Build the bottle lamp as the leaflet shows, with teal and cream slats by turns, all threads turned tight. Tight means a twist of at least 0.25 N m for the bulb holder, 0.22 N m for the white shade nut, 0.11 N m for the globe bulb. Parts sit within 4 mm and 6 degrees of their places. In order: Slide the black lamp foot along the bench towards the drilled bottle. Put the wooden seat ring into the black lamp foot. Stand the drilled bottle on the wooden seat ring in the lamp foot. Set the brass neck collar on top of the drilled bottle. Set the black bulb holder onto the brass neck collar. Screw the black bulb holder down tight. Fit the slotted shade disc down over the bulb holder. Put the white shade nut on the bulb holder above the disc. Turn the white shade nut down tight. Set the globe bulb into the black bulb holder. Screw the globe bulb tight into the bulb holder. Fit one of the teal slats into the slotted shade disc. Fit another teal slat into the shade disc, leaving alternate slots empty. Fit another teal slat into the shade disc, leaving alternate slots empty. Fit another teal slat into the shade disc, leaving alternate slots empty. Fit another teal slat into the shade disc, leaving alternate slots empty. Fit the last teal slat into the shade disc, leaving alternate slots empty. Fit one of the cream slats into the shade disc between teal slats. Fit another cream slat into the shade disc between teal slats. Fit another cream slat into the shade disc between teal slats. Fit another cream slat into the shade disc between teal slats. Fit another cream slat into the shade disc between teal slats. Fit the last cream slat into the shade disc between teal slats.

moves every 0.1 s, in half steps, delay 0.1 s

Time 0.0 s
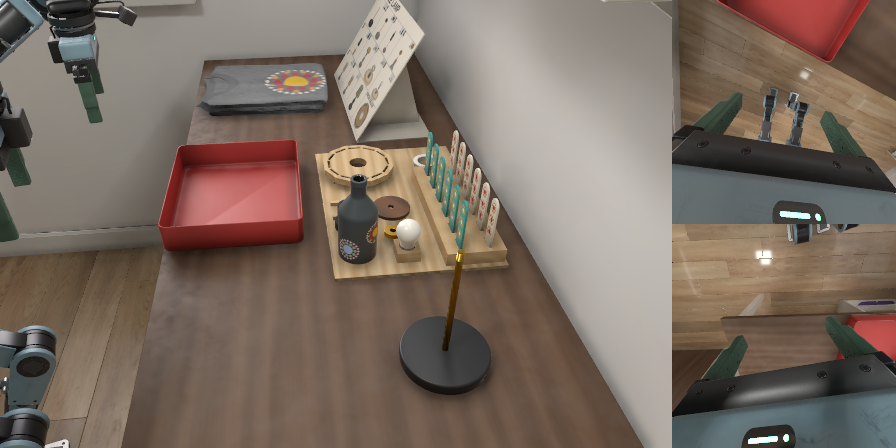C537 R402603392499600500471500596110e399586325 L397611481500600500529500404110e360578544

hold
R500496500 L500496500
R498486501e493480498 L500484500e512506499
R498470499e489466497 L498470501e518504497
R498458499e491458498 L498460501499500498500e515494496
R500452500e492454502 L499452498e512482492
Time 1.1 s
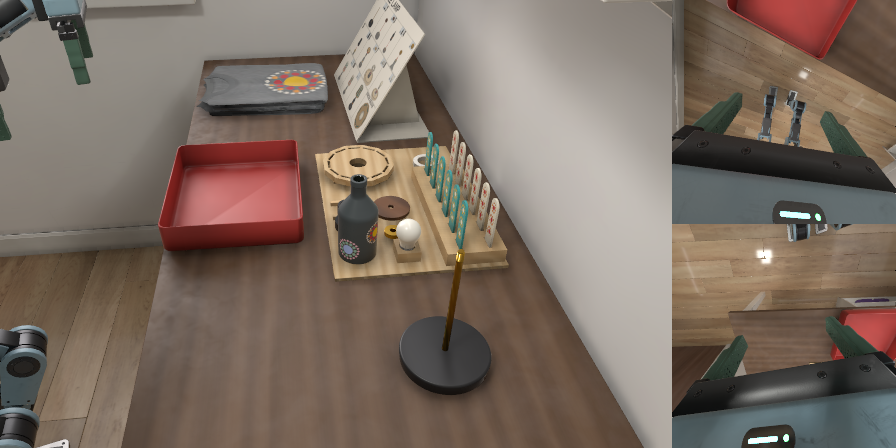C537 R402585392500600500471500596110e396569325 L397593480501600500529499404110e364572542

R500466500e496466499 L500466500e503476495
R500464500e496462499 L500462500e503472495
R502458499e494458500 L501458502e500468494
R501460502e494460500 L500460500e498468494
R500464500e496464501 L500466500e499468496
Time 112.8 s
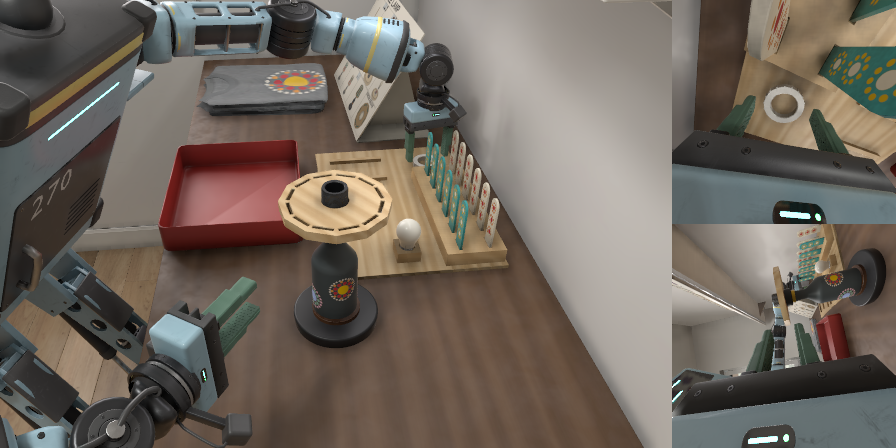C537 R477618369548500588500600500030e385598285 L554669532500600500404500471076e479594532

L500522500501500502500
L500512500
L500504500
hold
hold
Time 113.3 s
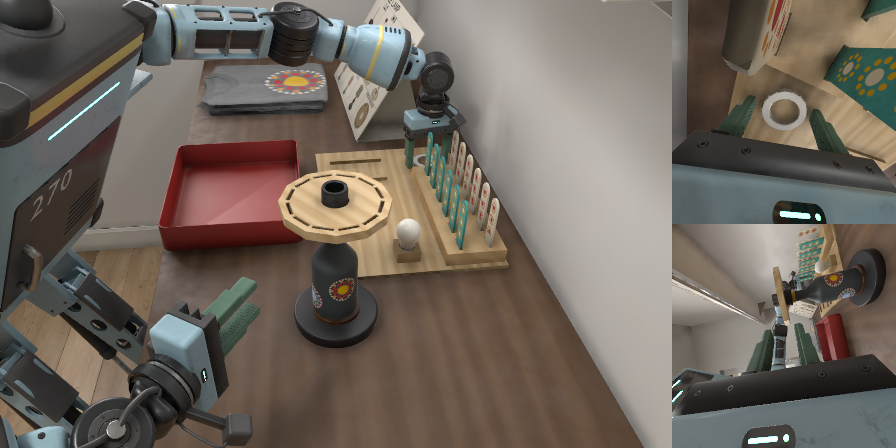C537 R477618369548500588500600500030e385598285 L554673532500600500404500471076e480597529

L500500500500500500474
hold
hold
hold
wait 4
L500482500
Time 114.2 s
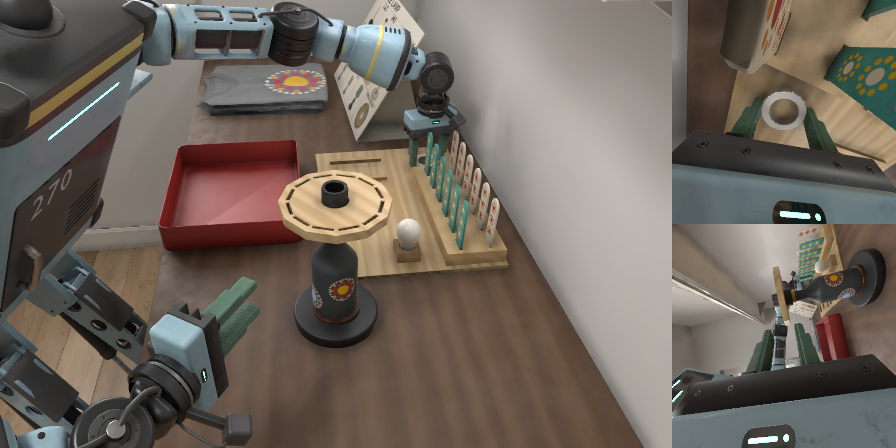C537 R477618369548500588500600500030e385598285 L554673532500600500404500471057e480597529

L500462500
L500436500
L498418501e492452525
L500410500e493446519
L500410500
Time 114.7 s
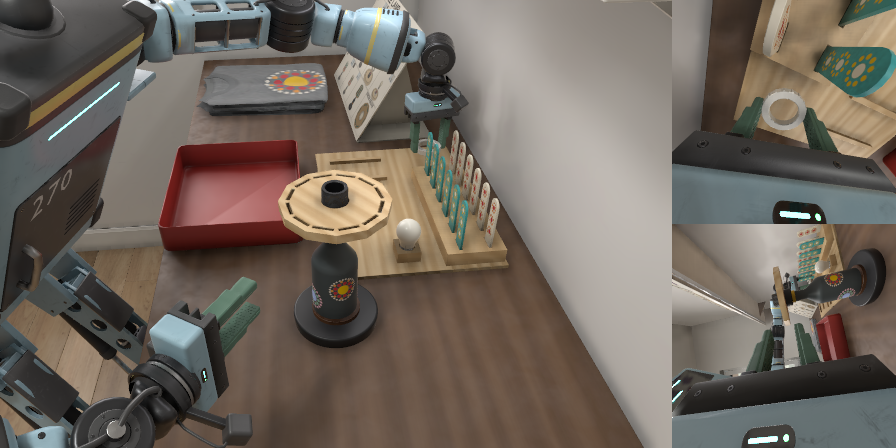C537 R477618369548500588500600500030e385598285 L554658532500600500404500471057e478587534

L497410495500498500500
L492412488500494500500
L485418467500488500500
L475428447501480502500
L466446426501472502500
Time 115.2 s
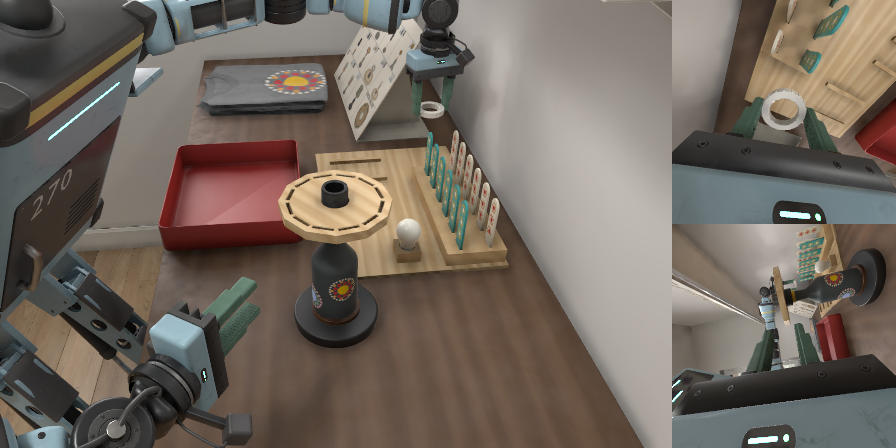C537 R477618369548500588500600500030e385598285 L551635527500600500406500465057e475577539

L460460411501466502500e487472512
L456470404501464502500e493474504
L455474402499462502500e497480497
L457474402498462501500
L455476402498462501500
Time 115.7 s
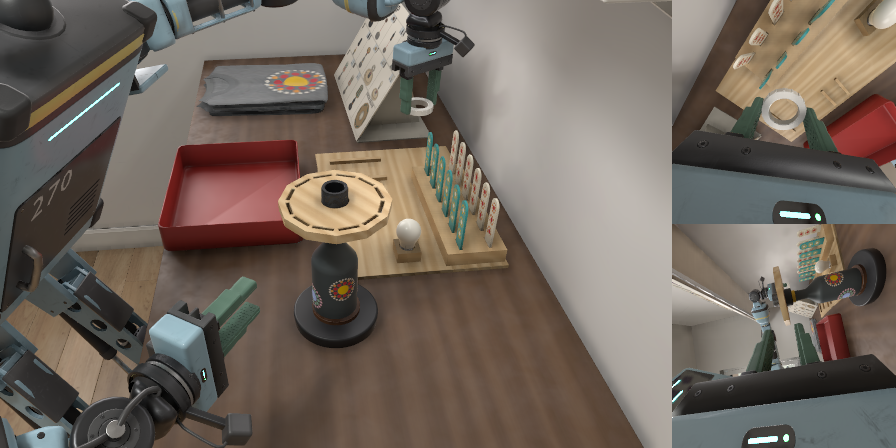C537 R477617369548500588500600500030e385598285 L541625503500600500423500437057e473571540

L455476402498462501500
L455474402501462502500e515480471
L457474402501462502500e517474464
L457474402501462502500e520474457
L455476402498462501500e518476458
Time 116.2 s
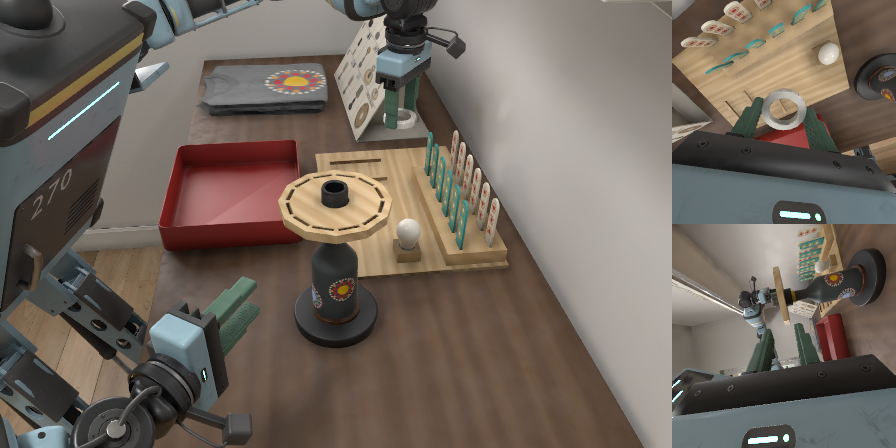C537 R477617369548500588500600500030e385598285 L529618476500600500449500414057e478565531

L455476402498462501500e520478451
L457472404500462500500e518472445
L455474402500462500500e519474439
L456476404500464500500e516474436
L455476402498464501500e513472432
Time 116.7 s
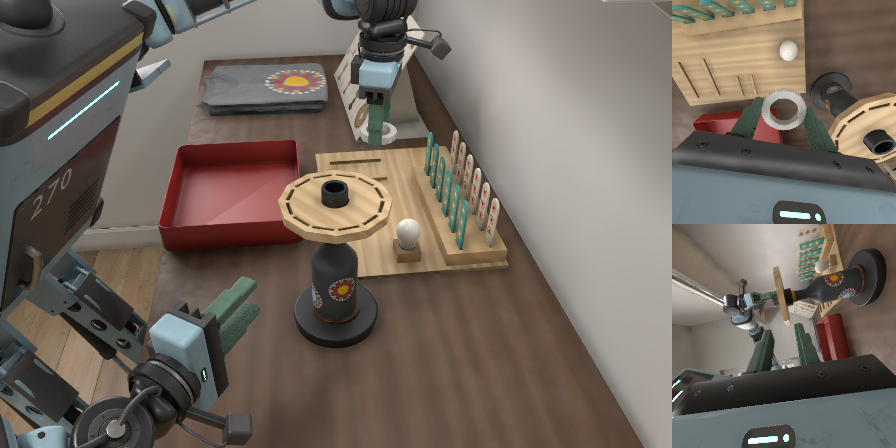C537 R477618369548500588500600500030e385598285 L519612452500600500479500402057e482559520

L457474404498462501500e510472429
L457474404500462500500e506472424
L459476408501464502500e503474420
L460478413500466500500e499476426
L469492432498472501500e499486442
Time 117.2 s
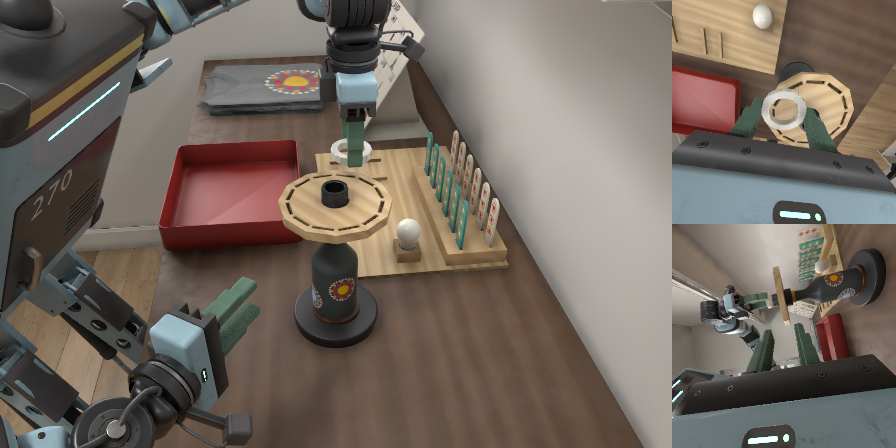C537 R477618369548500588500600500030e385598285 L507605426500600500513500401057e484552500

L479508452498482501500
L489522474500490500500
L495528489500496500500
L499518496
L500506500
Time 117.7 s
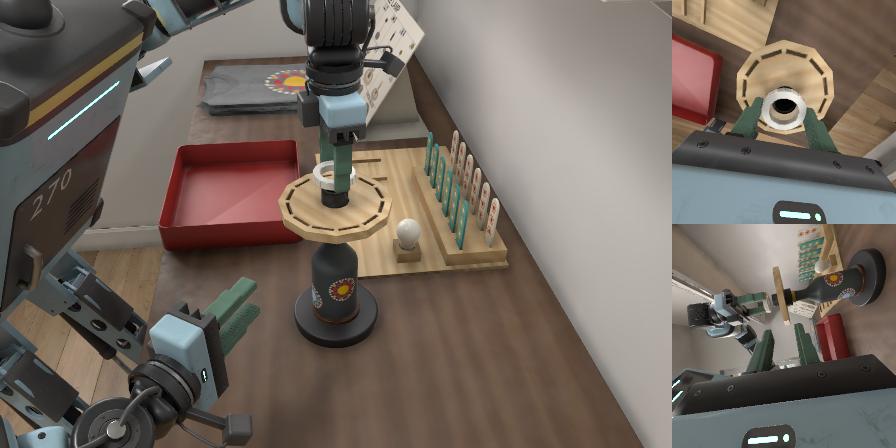C537 R477618369548500588500600500030e385598285 L502608414500600500529500404057e485552490

hold
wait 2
L502502501499500498500
L502504501499500496500
L502506501
L500508500
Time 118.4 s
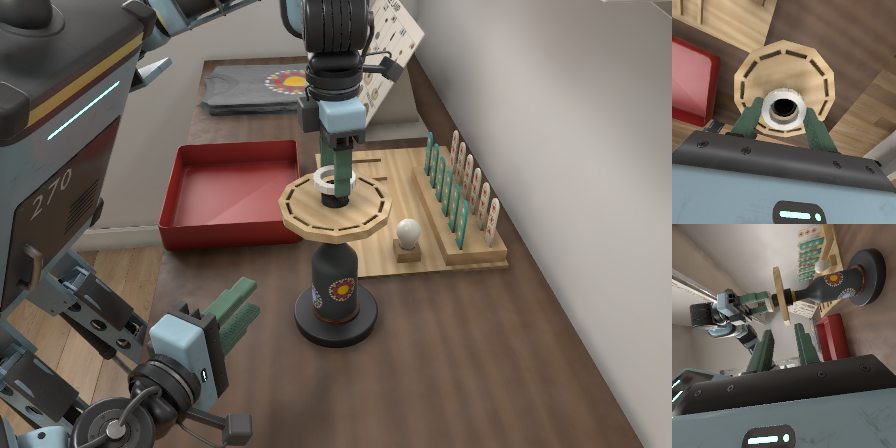C537 R477618369548500588500600500030e385598285 L502609415501600499529499404057e485552490

L500510500
L500512500
L498514501
L500514500
L500514500
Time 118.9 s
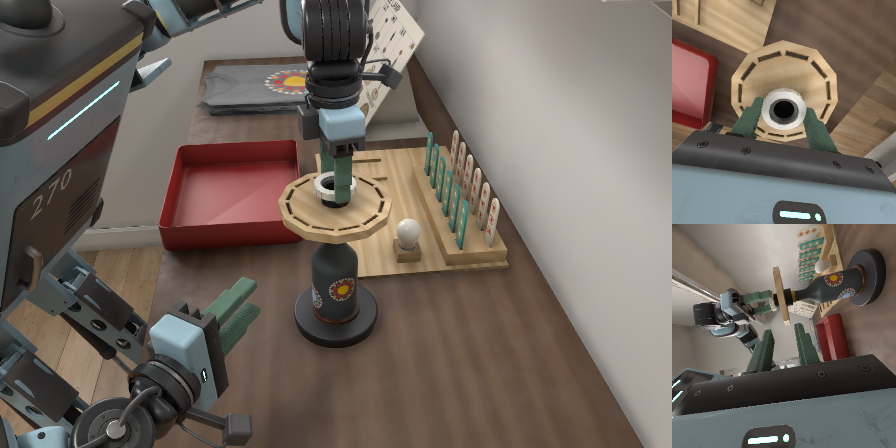C537 R477618369548500588500600500030e385598285 L502612415501600499528499404057e485553490

L500514500
L500510500
hold
hold
L501502502502544499500e501504498
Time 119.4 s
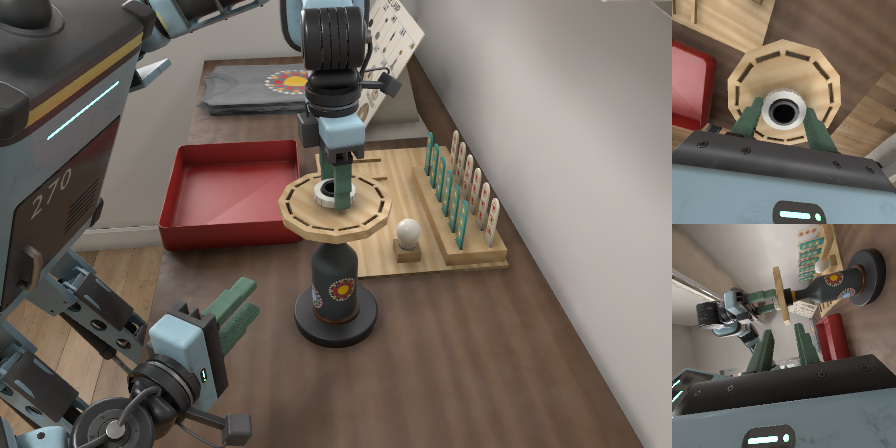C537 R477618369548500588500600500030e385598285 L502614415502600499528499404057e486554490

L501502502502590499500
L501502502502608499500e506518500
L501502502502608499500
L501502502502610499500e504514501
L501502502503610497500
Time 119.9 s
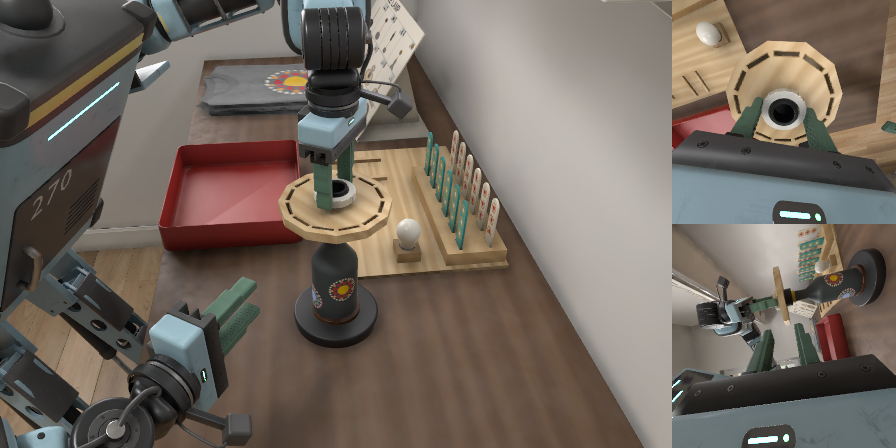C537 R477618369548500588500600500030e385598285 L502614414501600499440500420057e487558491

L501502502503608497500
L501502502504608499500e504514499
L501502502504610499500
L502502501501608498500
L502502501501608498500e502508499
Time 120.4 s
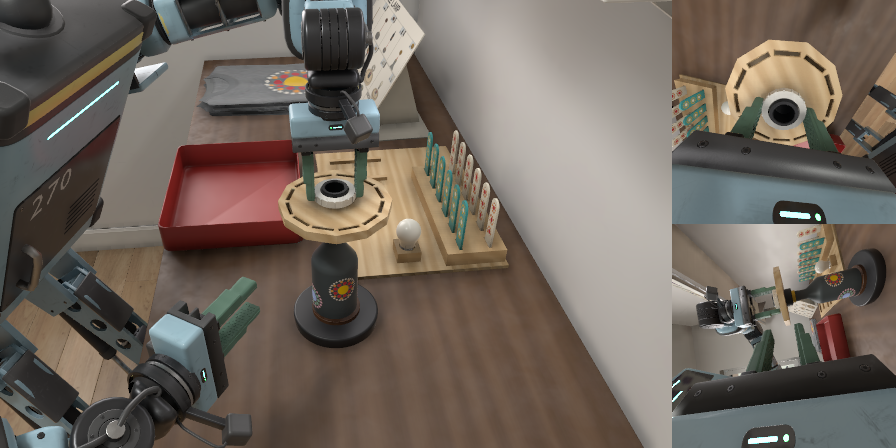C537 R477618369548500588500600500030e385598285 L502614414501600499400501508057e488563491

L503502503501608498500
L503502503501610498500
L502502501501610496500e502512501
L502502501501608496500
L502502501501608498500e502508501
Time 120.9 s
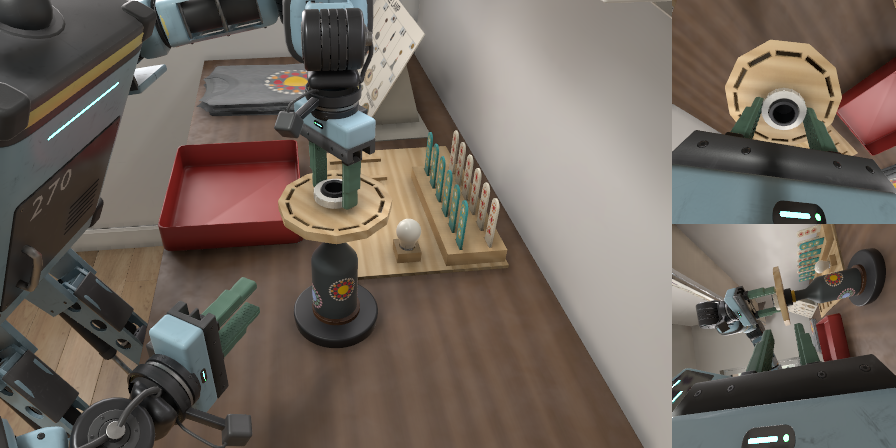C537 R477618369548500588500600500030e385598285 L502614415501600500446501584057e489566491

L502502501499608498500
L502502501499608498500
L502502501501610498500e502510499
L502502501501610498500
L502502501502608499500e501506502
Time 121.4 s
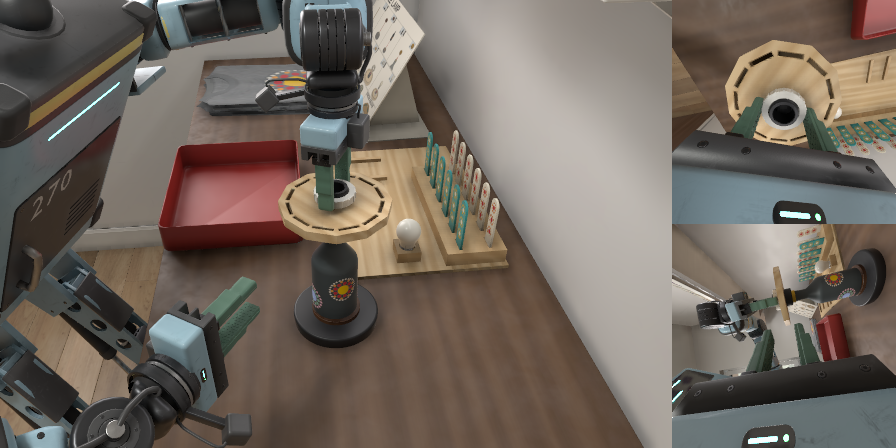C537 R477617369548500588500600500030e385598285 L502615415502600499552500585057e489569491

L502502501502602499500
L502500501501564498500
L502500501501524498500
hold
hold
